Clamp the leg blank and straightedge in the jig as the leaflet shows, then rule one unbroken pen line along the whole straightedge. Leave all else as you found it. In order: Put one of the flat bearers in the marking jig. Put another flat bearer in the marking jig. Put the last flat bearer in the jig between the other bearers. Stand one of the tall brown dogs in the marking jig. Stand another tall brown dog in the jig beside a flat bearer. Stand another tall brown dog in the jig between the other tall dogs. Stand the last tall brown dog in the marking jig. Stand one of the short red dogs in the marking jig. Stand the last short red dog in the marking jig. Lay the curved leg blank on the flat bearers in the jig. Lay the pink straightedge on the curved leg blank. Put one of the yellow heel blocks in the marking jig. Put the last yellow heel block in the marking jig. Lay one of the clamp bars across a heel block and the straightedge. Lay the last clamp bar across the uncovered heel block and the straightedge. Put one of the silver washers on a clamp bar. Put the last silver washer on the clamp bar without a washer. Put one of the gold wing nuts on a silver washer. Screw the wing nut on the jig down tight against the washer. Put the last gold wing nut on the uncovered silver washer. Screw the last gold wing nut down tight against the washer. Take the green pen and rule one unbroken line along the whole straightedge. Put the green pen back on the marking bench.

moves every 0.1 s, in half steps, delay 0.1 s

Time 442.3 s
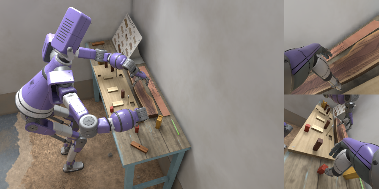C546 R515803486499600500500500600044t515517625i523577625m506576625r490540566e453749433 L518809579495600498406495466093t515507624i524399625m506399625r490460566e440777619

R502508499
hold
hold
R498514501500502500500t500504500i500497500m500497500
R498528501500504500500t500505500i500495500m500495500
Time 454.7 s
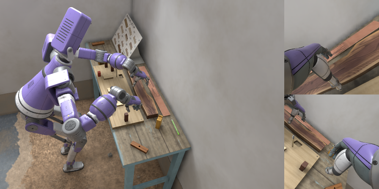C546 R509777485500600500590500543036t515522625i524572625m506572626r490540566e435747424 L519809579495600499406495466093t515507624i524399625m506399625r490460566e440778618

R528522450500518500500
R517524473500510500500
R507518489
R502506496499502498500
hold
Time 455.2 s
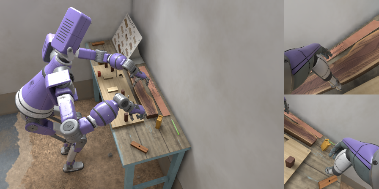C546 R513782477500600500594500534036t515522625i524572625m506572626r490540566e433747423 L519809579496600499406496466093t515507624i524399625m506399625r490460566e440778618

hold
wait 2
L500514500498500501500
L500530500
L500542500
L500546500500498500500
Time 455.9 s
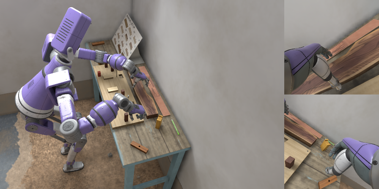C546 R513781477500600500594500534036t515522625i524572625m506572626r490540566e432747423 L519813579495600498406495466093t515507624i524399625m506399625r490460566e439780617

L498542501
L500532500
L500516500e498500504
Le500494504
hold
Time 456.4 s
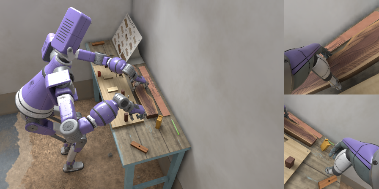C546 R513781477500600500594500534036t515522625i524572625m506572626r490540566e432747423 L519821579495600498406495465093t515507624i524399625m506399625r490460566e438783617

L500500500
Lt500498500i500504500m500503500
Lt500496500i500506500m500505500
Lt500496500i500505500m500505500
Lt500496500i500505500m500505500
Lt500496500i500506500m500505500
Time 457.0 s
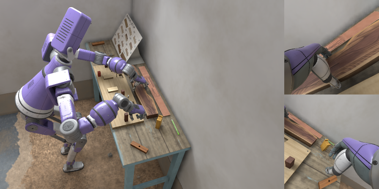C546 R513781477500600500594500534036t515522625i524572625m506572626r490540566e432747423 L518821579495600498406495465082t515503625i524406625m506405625r490460566e438783617

Lt500501500i500505500m500505500
Li500505500m500505500
Li500501500m500505500
Lt500484501i500508500m500507499r500500499
R500500500 Lt501466499i499516500m500514498r500500497
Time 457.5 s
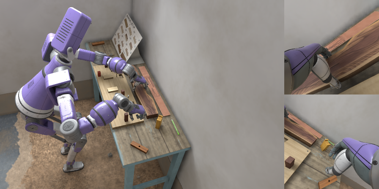C546 R513781477500600500594500534036t515522625i524572625m506572626r490540566e432747423 L519821579495600498406495465077t515502625i524411625m506410625r490460566e438782617

Lt502453494i498523498m500521496
Lt503456495m500522496r500500497
Lt503456494i498525498m500523496r500500497
Lr500500497
Lr500500497
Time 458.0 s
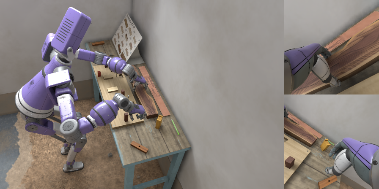C546 R513781477500600500594500534036t515522625i524572625m506572626r490540566e433747423 L518821579495600498406495465073t515499625i523411625m506411625r490460561e438783617

hold
Lr500499497
hold
L501498502
L501496502r500499499
L500494500
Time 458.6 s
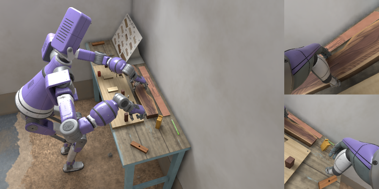C546 R513782477500600500594500534036t515522625i524572625m506572626r490540566e433747423 L518821579495600498406495465073t515499625i524411625m506411625r490458556e438783617

L500492500
L500488500r500499499
L500480500
L500466500
L502448499
L501432497
L496408498500502500500
